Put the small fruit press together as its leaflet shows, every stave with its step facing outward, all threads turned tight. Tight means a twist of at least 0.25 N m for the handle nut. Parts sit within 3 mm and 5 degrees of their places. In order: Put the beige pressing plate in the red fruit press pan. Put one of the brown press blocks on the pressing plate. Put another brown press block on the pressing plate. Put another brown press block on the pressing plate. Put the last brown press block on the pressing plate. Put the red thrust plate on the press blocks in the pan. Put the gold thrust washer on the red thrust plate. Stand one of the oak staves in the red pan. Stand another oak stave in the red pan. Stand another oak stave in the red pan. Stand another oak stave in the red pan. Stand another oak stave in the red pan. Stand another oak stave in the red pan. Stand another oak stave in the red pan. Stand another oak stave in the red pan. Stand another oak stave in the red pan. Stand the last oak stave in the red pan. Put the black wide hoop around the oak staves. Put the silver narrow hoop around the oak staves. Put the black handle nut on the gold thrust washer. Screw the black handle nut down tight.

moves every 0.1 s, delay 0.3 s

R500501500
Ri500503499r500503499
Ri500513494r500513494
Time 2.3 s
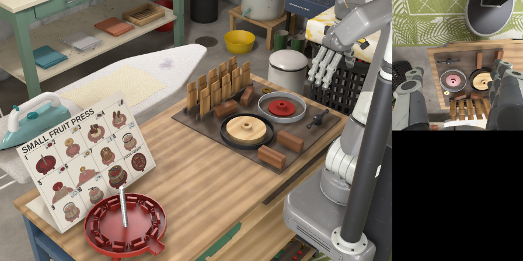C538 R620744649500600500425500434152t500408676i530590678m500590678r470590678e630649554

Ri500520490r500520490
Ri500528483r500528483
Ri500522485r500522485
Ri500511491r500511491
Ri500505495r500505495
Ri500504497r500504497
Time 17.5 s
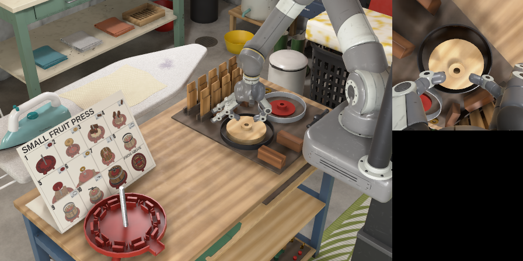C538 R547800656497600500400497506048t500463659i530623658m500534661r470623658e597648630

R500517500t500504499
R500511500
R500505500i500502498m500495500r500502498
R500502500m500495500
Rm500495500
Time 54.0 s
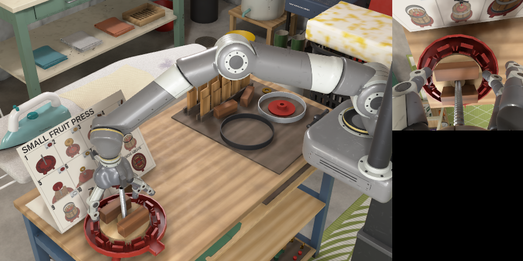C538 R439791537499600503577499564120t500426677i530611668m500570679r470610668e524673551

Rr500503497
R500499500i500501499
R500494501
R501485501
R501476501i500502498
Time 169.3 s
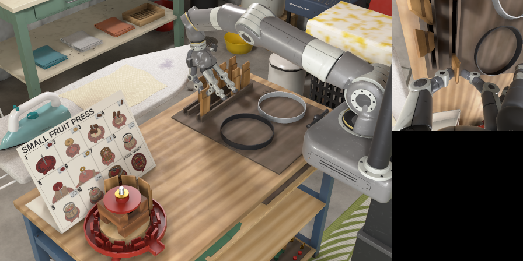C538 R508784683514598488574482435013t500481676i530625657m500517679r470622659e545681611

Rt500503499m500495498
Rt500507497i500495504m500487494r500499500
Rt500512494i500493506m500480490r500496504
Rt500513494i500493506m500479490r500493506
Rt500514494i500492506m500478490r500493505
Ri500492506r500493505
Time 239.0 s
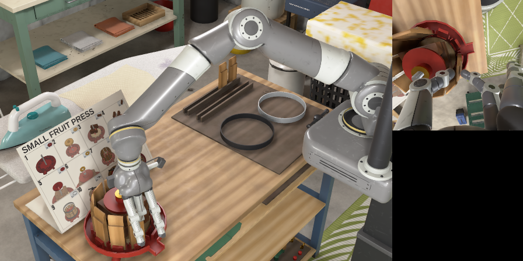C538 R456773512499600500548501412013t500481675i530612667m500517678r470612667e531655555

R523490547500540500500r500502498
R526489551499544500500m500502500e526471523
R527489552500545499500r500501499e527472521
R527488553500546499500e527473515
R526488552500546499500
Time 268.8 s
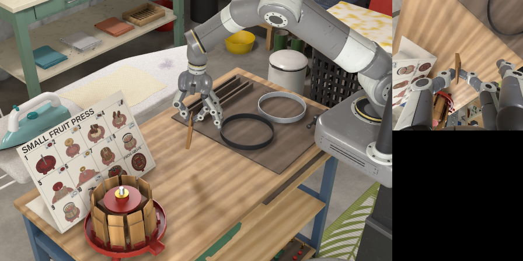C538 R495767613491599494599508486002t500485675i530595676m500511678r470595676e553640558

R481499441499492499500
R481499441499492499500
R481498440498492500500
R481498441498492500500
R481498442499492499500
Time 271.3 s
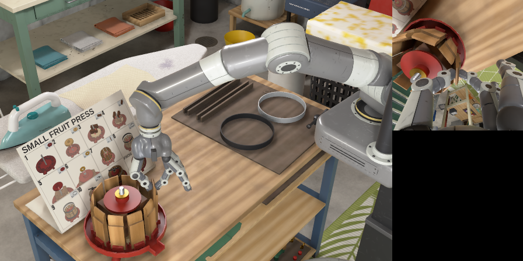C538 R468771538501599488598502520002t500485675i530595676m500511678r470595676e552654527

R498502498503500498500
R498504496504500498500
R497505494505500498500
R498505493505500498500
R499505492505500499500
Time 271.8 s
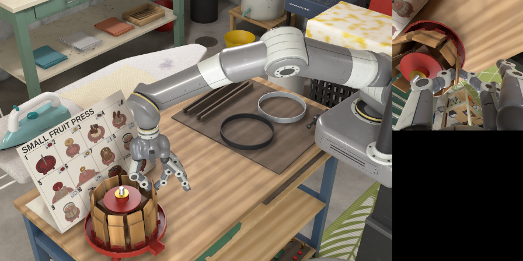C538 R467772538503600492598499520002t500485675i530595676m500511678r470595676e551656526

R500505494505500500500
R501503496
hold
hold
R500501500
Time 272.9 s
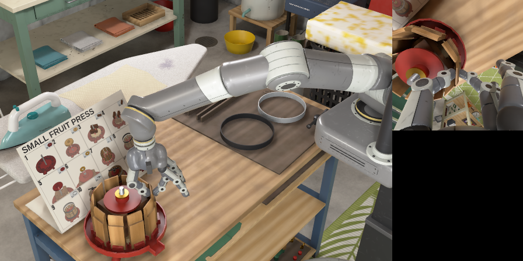C538 R467775534505600501598495519003t500485675i530594677m500511678r470595676e551662520

hold
R500500500t500499500i500514492m500504500r500514492
R500496500i500521487r500517491
R500490500t500499501i500520487r500520488
R501481500i500516489r500516489
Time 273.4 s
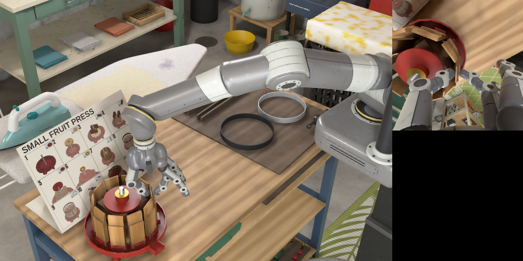C538 R467774534505600501598495519010t500481675i530596676m500515678r470595676e551662520

R502475502i500510492r500512490
R505480509500499500500r500508493
R509490517t500496500i500503497m500504500
R514501527500499500500i500502498
R518509536500497500500
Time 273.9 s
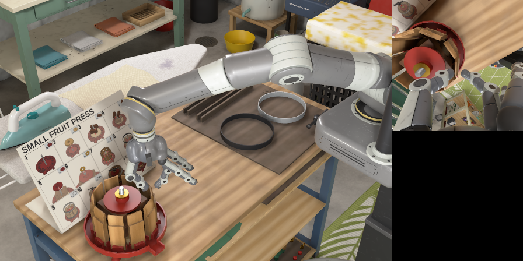C538 R467766535505600500598495519015t500480676i530621660m500518678r470620661e553657521

R523514545500497500500
R526516551500497501500e501487515
R528517552500496501500e500488517
R529517553500496500500
R528516553500497500500
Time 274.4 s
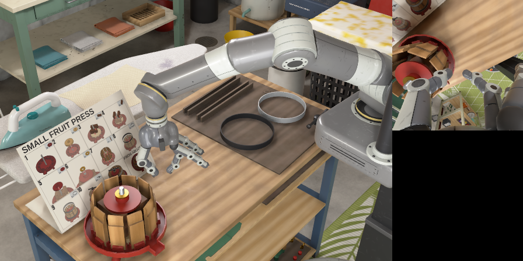C538 R474766548504600501597496523022t500476676i530624657m500522678r470624657e555649526

R528516553500497500500
R528516553500497501500
R528517552500497501500
R528517553500496500500
R527516553500496500500
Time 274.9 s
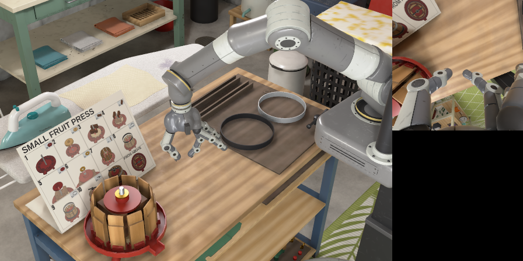C538 R492776580503600500595497530023t500476676i530624657m500522678r470624657e553644539

R527516553500497501500
R528516553500497501500
R528516553500497501500
R528517552500497501500
R527516550500497500500
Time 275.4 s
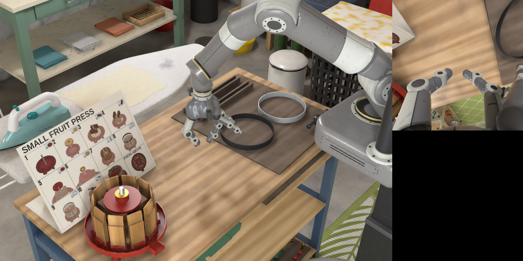C538 R507785609501600500593499537023t500476676i530624657m500522678r470624657e550643559

R524515545500497500500
R518515535501498501500
R513517524501499501500
R507516512
R502513504
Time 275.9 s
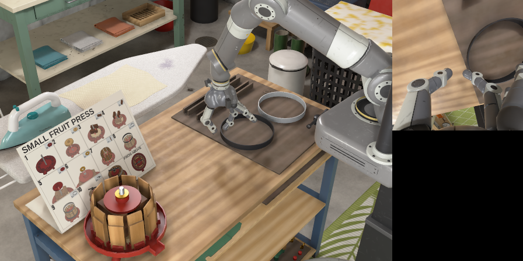C538 R522793637501600499590500543023t500476676i530624657m500522678r470624657e550647583

R501507500500500500500
R500502500
hold
hold
hold
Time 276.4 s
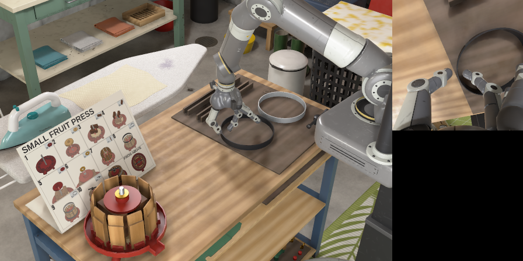C538 R526800644500600500590500544023t500476676i530624657m500522678r470624657e550652591

R500506500
R500512500
R500517501
R500520501t500505500m500495500
R500517500m500494500
R500513500t500505500m500494500
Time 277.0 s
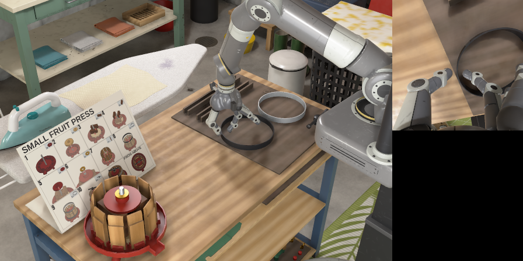C538 R526802644500600500590500544023t500476676i530624657m500522678r470624657e549653592

R500507500t500505500m500494500
Rt500505500m500494500
Rt500505500m500494500
Rt500505500m500494500
Rt500505500m500495500
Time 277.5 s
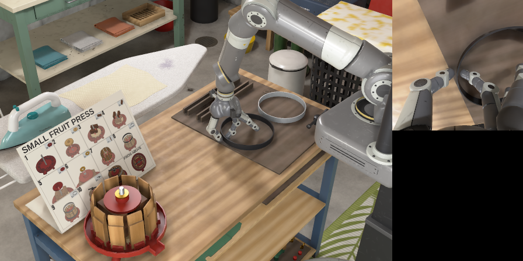C538 R526810644500600500590500544012t500481676i530624657m500516678r470624657e547659594

Rt500505500
Rt500505498i500499501m500491496
Rt500515493i500495504m500476487r500495505
Rt500524486i500493506m500463476r500493506
Rt500526485i500492506m500460473r500493506
Rt500526485i500492506r500490508
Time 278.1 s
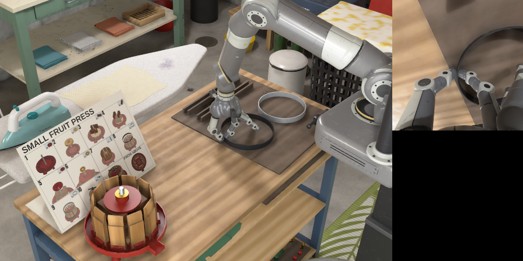C538 R526810644500600500590500544000t500487677i530624657m500509679r470624657e547659594

Ri500492506m500460474r500494504
Rt500525486i500492505r500495503
Ri500492505r500497502
Ri500492505r500494504
R500500500501499498500i500492505r500494504
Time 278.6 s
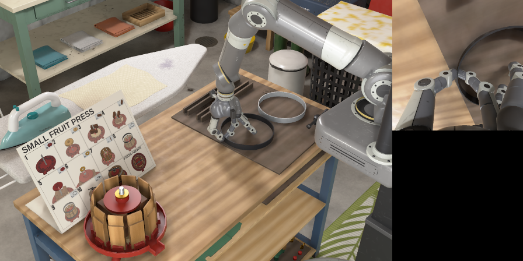C538 R526810644500600500590500544000t500489675i530613666m500507678r470611668e547659594

R500499500503499495500i500492504r500497502
R498496499505500490500i500491504
R496493498508500485500
R495491498511500479500
R495490498513500475500
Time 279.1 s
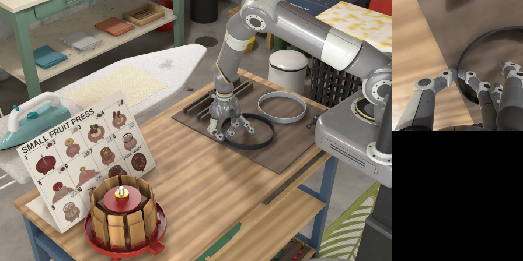C538 R526810644504600502589496544000t500489675i530601673m500507678r470604672e545660591

R495489498514499473500
R496489498514499474500t500524487m500458472
R496486499512500478500
R497483499509500483500
R499477500506500489500t500522489m500456470
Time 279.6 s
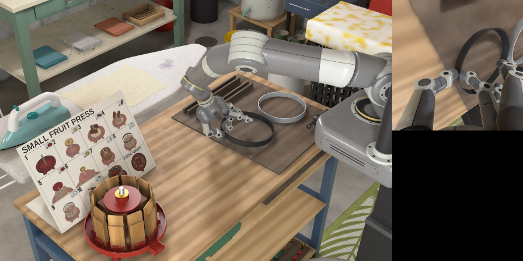C538 R525804643542589520580454539000t500490674i530595676m500509679r470605672e535681564

R500470499504500493500
R499464498502499496500
R498463495501498498500
R494466485500495499500
R489470474500492498500
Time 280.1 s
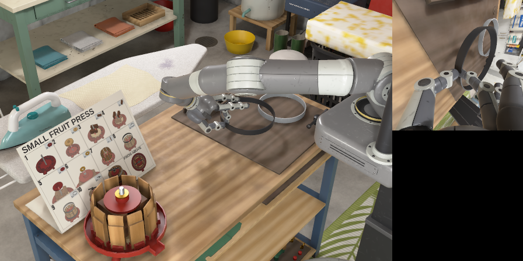C538 R524794643562572531565430531000t500491674i530595676m500510680r470605672e533691556

R484477463501489498500
R481483457501486499500
R480488454501484499500t500520490m500456469
R480491453501484499500
R480493452501485499500
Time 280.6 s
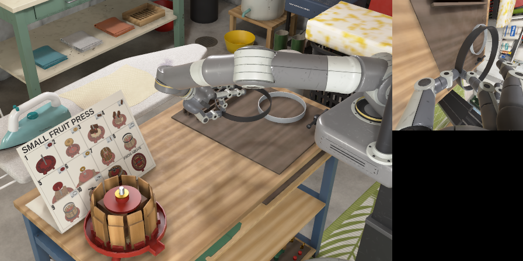C538 R519775633559571539559430539000t500491674i530595676m500510680r470605672e537677543

R479494453500485499500
R479494453500485499500
R480494453501484499500
R480495453501484499500m500455468
R480495452500484500500
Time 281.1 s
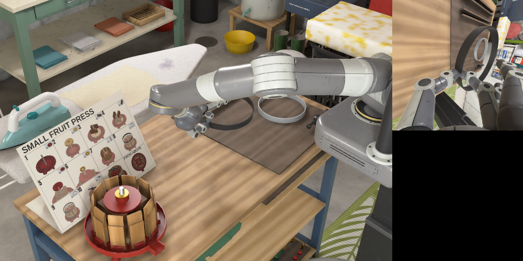C538 R508770610546571553547430554000t500491673i530595676m500510680r470605672e547670522

R479494453500484500500
R480494454501485500500
R480494454501485500500e517503478
R480494454501484500500
R480494454501484500500
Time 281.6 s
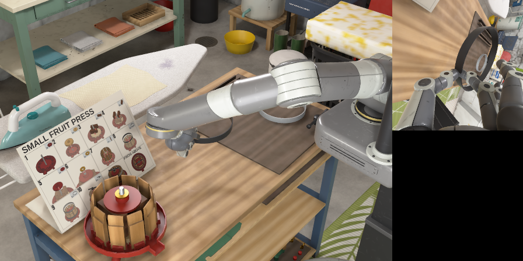C538 R495766584527572564528430566000t500491673i530595676m500510680r470605672e557667507

R480494454501484500500t500519491m500454467
R479494454500484500500
R480494453500484500500
R480494454501485500500
R480494454501485500500
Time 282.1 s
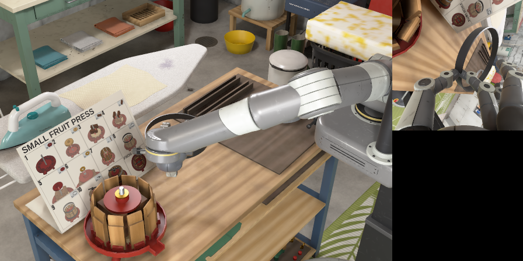C538 R483763558507572569507430571000t500491673i530595676m500510680r470605672e566667497

R480494454500484500500
R480494455500484501500
R481494457501485501500
R482495460501486501500t500518492m500454466
R485501467500488501500
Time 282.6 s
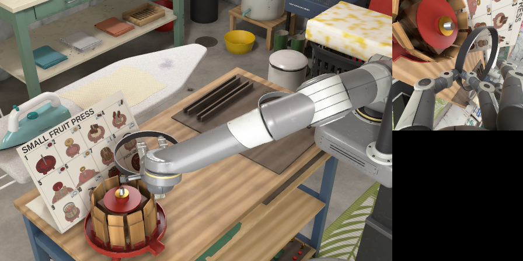C538 R469759529484573567483431571000t500491673i530595676m500510680r470605672e570668493

R489508475500491501500
R493515484500494500500
R496519491501496501500
R498517497501498501500m500453465
R500511499
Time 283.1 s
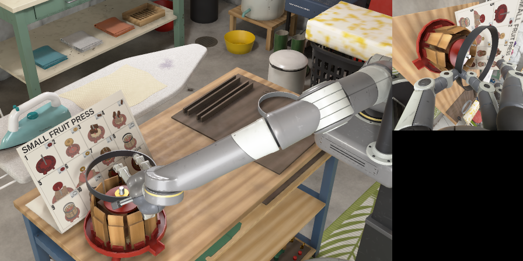C538 R460759509469573561467432565000t500491673i530595676m500510680r470605672e570672491

hold
hold
R501500500
R501500500501500501500
Rt500517493m500453464
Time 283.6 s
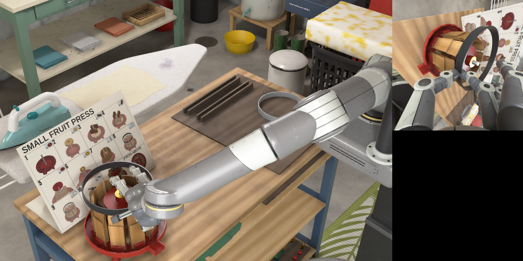C538 R458766507467573560464432563000t500491673i530595676m500510680r470605672e569677491

hold
R501500500501500501500
hold
R500501500501500500500
R500501501500501499500
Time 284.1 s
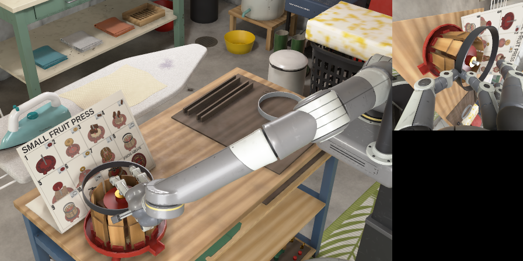C538 R458766507467573560464431563000t500491674i530595676m500510680r470605672e569677490

R500502501499502499500
R500502501499502499500
R500503501499501498500t500517493m500452463
R500502501499501498500
R500502501499501499500
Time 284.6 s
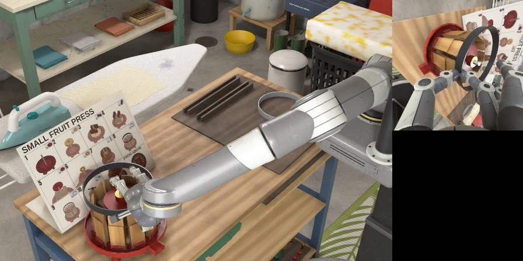C538 R458767507469574559464433565000t500491674i530595676m500510680r470605672e568677491

R500502501499501499500
R500502500499501499500
R500502501499502499500
R500502501499502498500
R500502501498501498500
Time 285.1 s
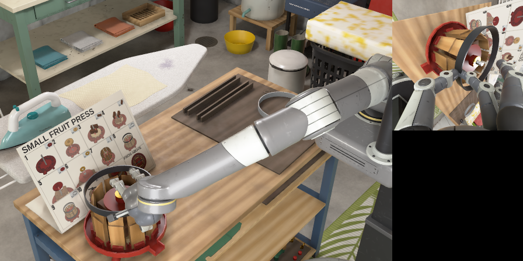C538 R458768507473578557463437568000t500491674i530595676m500510680r470605672e565678494

R499502501t500516493m500452461
R500502501499501499500
R501503500499501499500
R500502501499500500500
R500502501499500500500
